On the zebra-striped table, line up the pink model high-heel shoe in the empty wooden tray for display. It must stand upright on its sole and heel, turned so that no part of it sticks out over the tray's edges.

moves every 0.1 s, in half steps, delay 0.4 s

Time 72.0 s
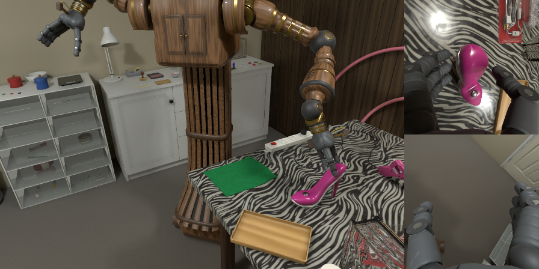C527 R363545537457573447410471533126t500425645i523574647m500574647r477574647e354483644 L613657474529584454468463412064t500542645i523460647m500460647r477460647e622562569

Lt500493500i500508500m500508500r500508500
Lt500488500i500512500m500512500r500512500
Lt500488500i500512500m500512500r500512500
Lt500488500i500512500m500512500r500512500
Lt500496499i500501499m500502499r500501499
Lt500486496i500505498m500507498r500504498
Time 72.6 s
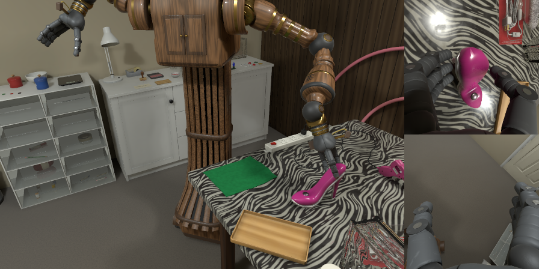C527 R363545537457573447410471533126t500425645i523574647m500574647r477574647e354483644 L613657474529584454469463413051t500536645i523467647m500467647r477467647e622563569

Lt500476491i500510496m500512496r500509497
Lt500473490i500513497m500515496r500512497
Lt500473490i500516497m500517496r500514497
Li500515496
Lm500518495
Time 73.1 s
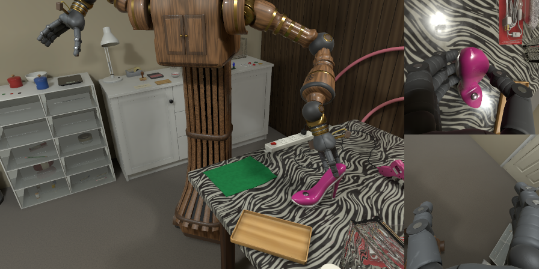C527 R363545537457573447410471533126t500425645i523574647m500574647r477574647e354483644 L613658474529584454469463413041t500529644i523472646m500471647r477473646e622563569

Li500514496r500513497
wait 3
L502498501
hold
L500498500
hold
hold
L500490500
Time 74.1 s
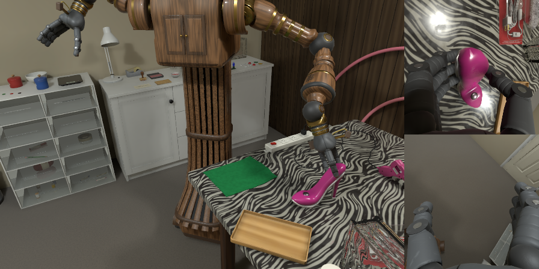C527 R363545537457573447410471533126t500425645i523574647m500574647r477574647e354483644 L613657474529584454469463412040t500529644i523473646m500471646r477474646e622563569

L500480500500500500500
L496470495
L488462489500502500500
L476454478502508501500
L462454466502514501500
L450460450502516501500
L439466440501518503500
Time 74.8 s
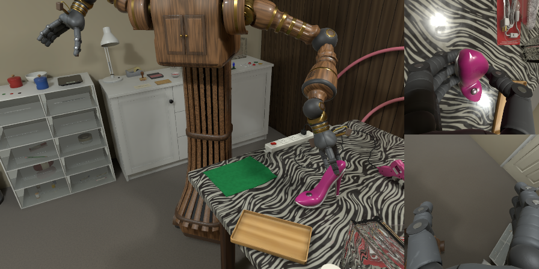C527 R363545537457573447410471533126t500425645i523574647m500574647r477574647e354483644 L613653473529584454468463413040t500529644i523475646m500471646r477475646e625555565

L433474431499518502500
L430482428499518502500
L426490426499518502500
L426494428500518500500i500511497
L425498429500516500500
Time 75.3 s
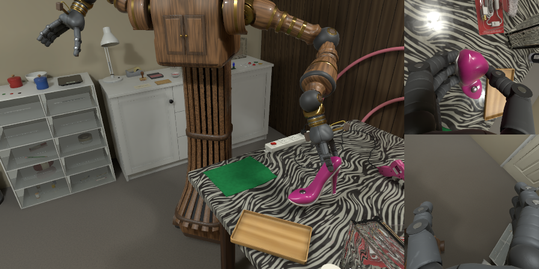C527 R363545537457573447410471533126t500425645i523574647m500574647r477574647e354483644 L600642461522585452457465417040t500529644i523475646m500471646r477475646e619566562

L430502432499516502500
R501498507 L432504436499518502500
L431508438501518503500
R497500501 L438514442502518501500
R496500498 L450520450500518500500
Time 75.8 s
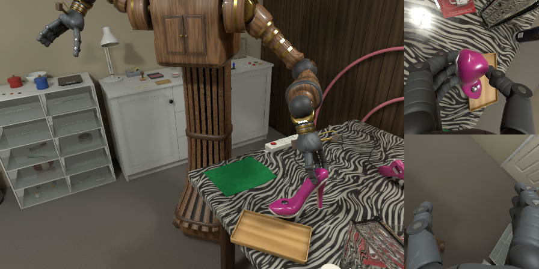C527 R363546536457573447410471533126t500425645i523574647m500574647r477574647e354483644 L581641441514586450444465425040t500529644i523475646m500471646r477475646e595591551

L464522467499516502500
L482520483499514502500
R504496505 L497514494499510502500
L502512501
R501500498 L501506498500502500500
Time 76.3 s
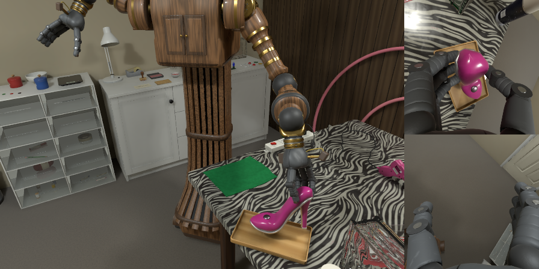C527 R363546537457573447410471533126t500425645i523574647m500574647r477574647e353484645 L564646425504586450432465435040t500529644i523475646m500471646r477475646e576596539

L500500500
hold
L501496503501500503500
hold
hold
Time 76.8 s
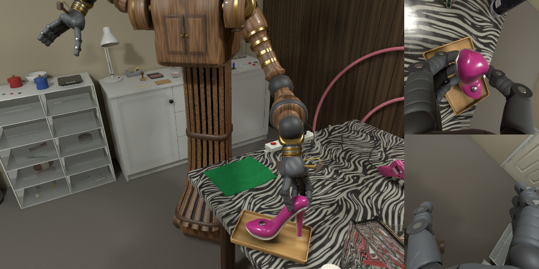C527 R363545537457573447410471533126t500425645i523574647m500574647r477574647e354482644 L563650423501586450428465439040t500529644i523475646m500471646r477475646e574596537

R500500500
hold
R499500502
L498498504
hold
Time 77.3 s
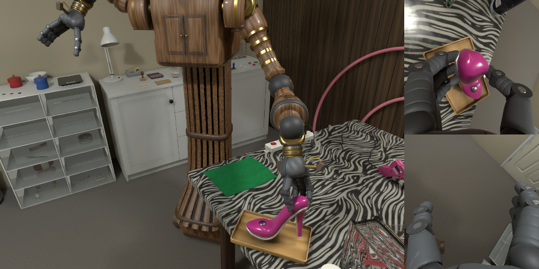C527 R363545537457573447410471533126t500425645i523574647m500574647r477574647e354482644 L563649423500587450429465439040t500529644i523475646m500471646r477475646e574596537

hold
L500496500
hold
hold
L500500504501502503500
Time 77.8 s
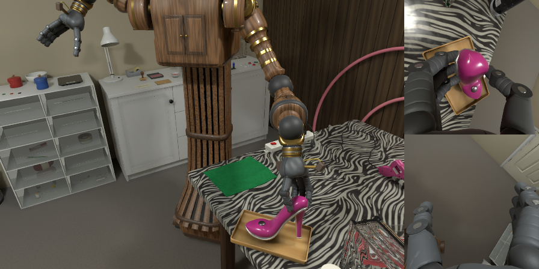C527 R363545537457573447410471533126t500425645i523574647m500574647r477574647e354483644 L563650423500587450429465439040t500529644i523475646m500471646r477475646e574596537

R501498507 L502502508503506506500
R502496505 L507502508504508509500
R503498499 L507504504504508509500
R503500495 L507510499506510510500
L504510497504510509500
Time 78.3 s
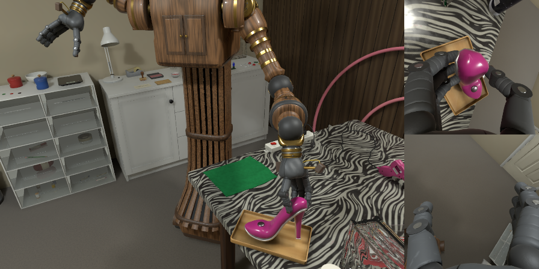C527 R363545538457573447410471533126t500425645i523574647m500574647r477574647e353486645 L562650423497587451428465441040t500529644i523475646m500471646r477475646e575596537

L499510497503508506500
L497512501503506504500
L497512501501502503500
L499512502
R503498504 L499508502
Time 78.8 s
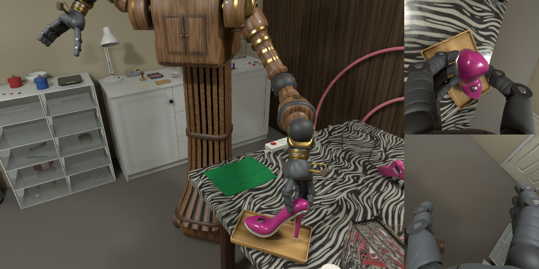C527 R363545537457573447410471533126t500425645i523574647m500574647r477574647e355482644 L563653424487588455426461445040t500529644i523475646m500471646r477475646e577594535

L501504503i500510498m500518495
hold
hold
hold
hold
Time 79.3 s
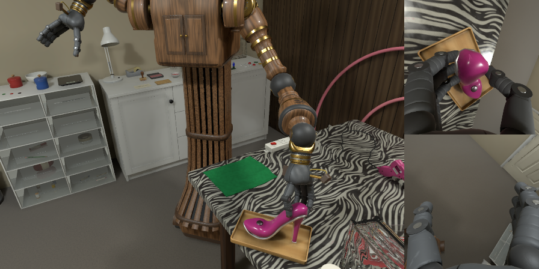C527 R363545537457573447410471533126t500425645i523574647m500574647r477574647e354483644 L563656424486588456426461446040t500529644i523475646m500471646r477475646e576594535

L500500500t500486496i500505499m500510498r500506499
Lt500499500i500500501m500501500r500501500
Lt500501500i500498500m500498500r500498500
Lt500502500i500497500m500497500r500497500
Lt500503500i500496500m500496500r500496500
Lt500508500i500491500m500493500r500490500
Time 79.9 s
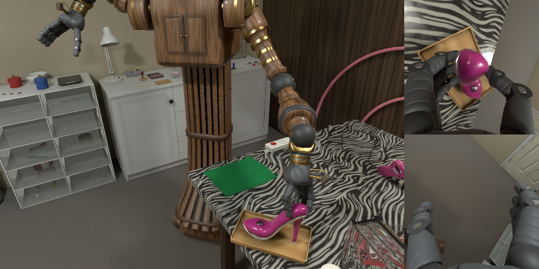C527 R363545537457573447410471533126t500425645i523574647m500574647r477574647e354483644 L563656424486588456426461446042t500530645i523474646m500470647r477474646e576594535

Lt500509500i500491500m500495500
Lt500506500
hold
hold
L501496503t500508500i500492500m500492500r500491500
L501490507t500516500i500483500m500484500r500483500
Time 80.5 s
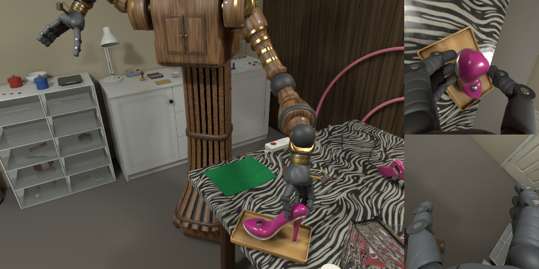C527 R363545537457573447410471533126t500425645i523574647m500574647r477574647e354483644 L563656424486589456426461446056t500538645i523465646m500464647r477465646e576594535

L500480513t500517500i500483500m500483500r500483500
L498468520i500488500r500488500
L499456527
L500442530
L499428531
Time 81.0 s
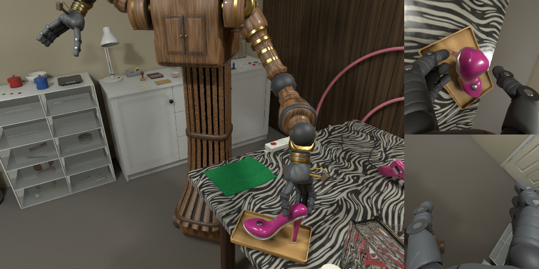C527 R363545537457573447410471533126t500425645i523574647m500574647r477574647e354482644 L563654425486588456426461446081t500550645i523450647m500451647r477450647e577594536

L499416531
L498418529
L498428524
L499444518
L500464513
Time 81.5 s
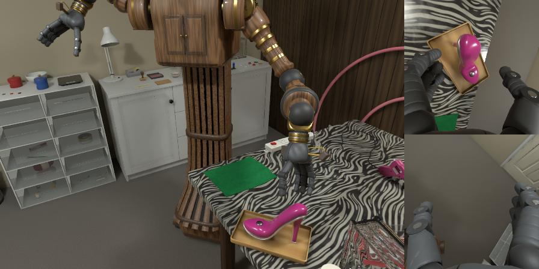C527 R363545537457573447410471533126t500425645i523574647m500574647r477574647e354483644 L563637433486588455426461446093t500556645i523445647m500445647r477445647e589591543

L499480506
hold
hold
hold
hold
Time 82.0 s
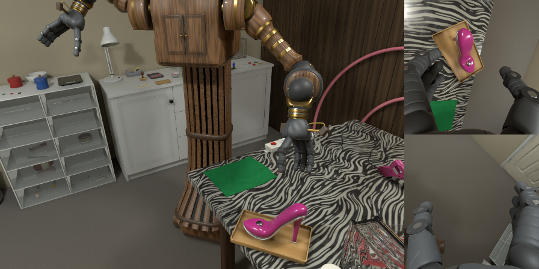C527 R363545537457573447410471533126t500425645i523574647m500574647r477574647e354483644 L562624438486588456426461446093t500556645i523445647m500445647r477445647e597585544

hold
L502498501
hold
hold
hold
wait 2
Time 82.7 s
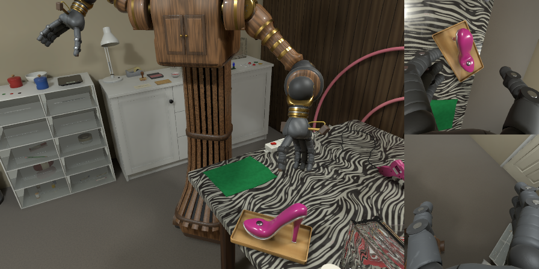C527 R363545537457573447410471533126t500425645i523574647m500574647r477574647e354483644 L563624437486588456426461446093t500556645i523445647m500445647r477445647e598584544

hold
hold
hold
hold
hold
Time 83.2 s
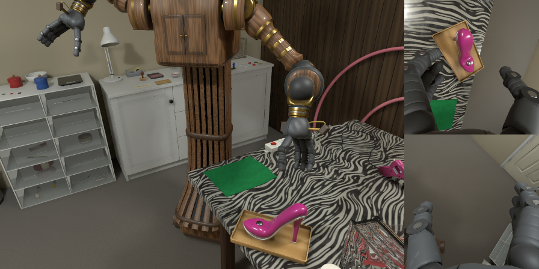C527 R363545537457573447410471533126t500425645i523574647m500574647r477574647e354483644 L563624438486589456426461446093t500556645i523445647m500445647r477445647e598584544

hold
hold
hold
hold
hold
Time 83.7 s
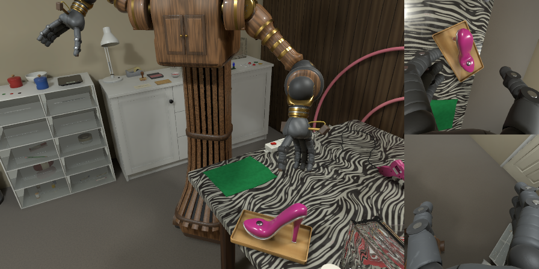C527 R363545537457573447410471533126t500425645i523574647m500574647r477574647e354483644 L563624438486589456426461446093t500556645i523445647m500445647r477445647e598584544

done
